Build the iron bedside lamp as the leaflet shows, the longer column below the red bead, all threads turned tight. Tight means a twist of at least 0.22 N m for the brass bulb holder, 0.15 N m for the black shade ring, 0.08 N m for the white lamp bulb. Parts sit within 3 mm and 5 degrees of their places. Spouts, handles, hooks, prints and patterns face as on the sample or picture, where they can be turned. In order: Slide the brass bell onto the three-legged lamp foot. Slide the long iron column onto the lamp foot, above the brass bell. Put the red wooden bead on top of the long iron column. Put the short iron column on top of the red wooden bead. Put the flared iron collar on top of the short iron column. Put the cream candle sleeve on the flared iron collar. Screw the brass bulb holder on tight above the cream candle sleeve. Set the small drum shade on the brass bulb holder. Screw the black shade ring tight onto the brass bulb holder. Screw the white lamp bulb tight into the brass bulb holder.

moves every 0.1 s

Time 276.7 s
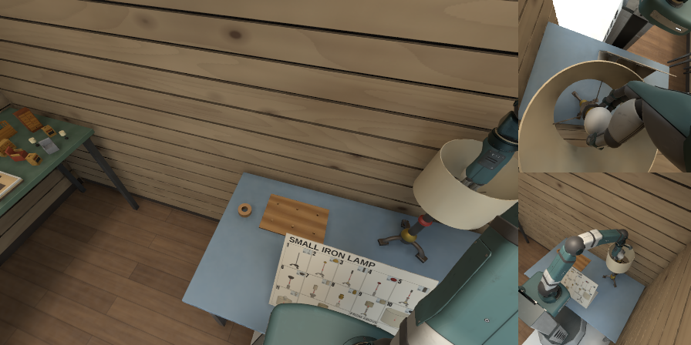C550 R648626353544581539439559447051t515510625i524575626m507575625e585544285

hold
hold
R500502501500508500500t502511499i499495499m500494498
R499502502500517499500t502512499m500493498
R498501504501531499500t503512499
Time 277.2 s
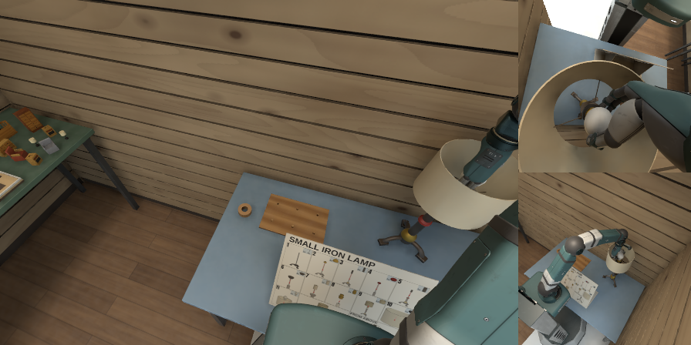C550 R647626353549581533434559454051t515509625i524575625m507575625e585545286

R497501505501544499500
R498501507500551499500
R500501508500554500500
R501501507500556500500
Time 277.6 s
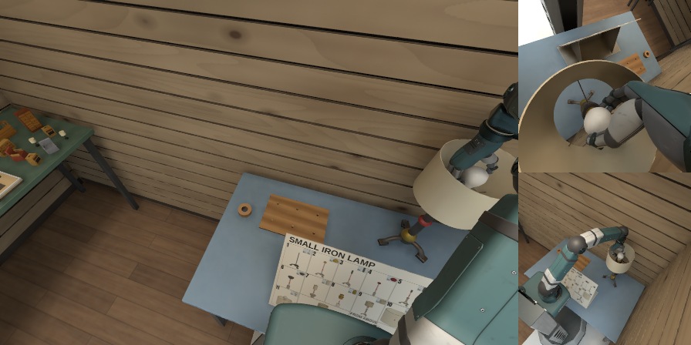C550 R647626355560580499420560501050t516510625i524575625m507575625e587549291

R503501507500556500500
R505501506500555499500
R506501505500556499500
R507501504500556499500
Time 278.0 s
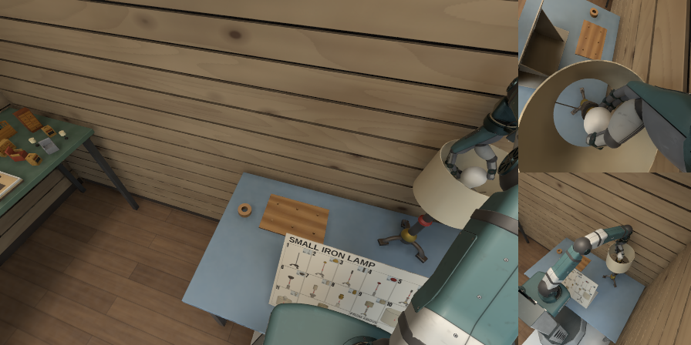C550 R648626356535580451453560565050t516510625i524575625m507575625e592556296

R508501502500556499500
R508501500500556499500
R508501499500555500500
R507501497500555500500
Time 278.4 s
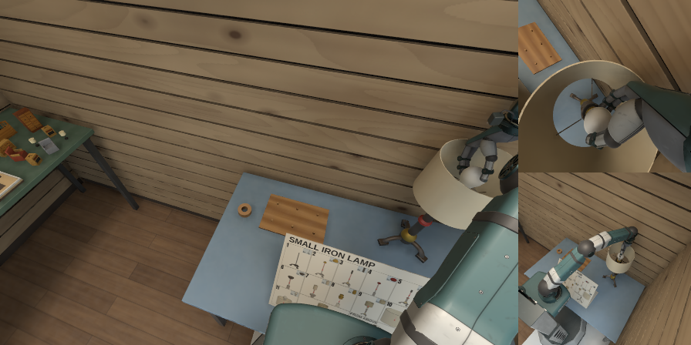C550 R649627357488580441516560578050t516510625i524575625m507575625e597560297

R507501496500556500500
R506501495500555500500t500512499
R505501493500555500500
R503501493500555500500
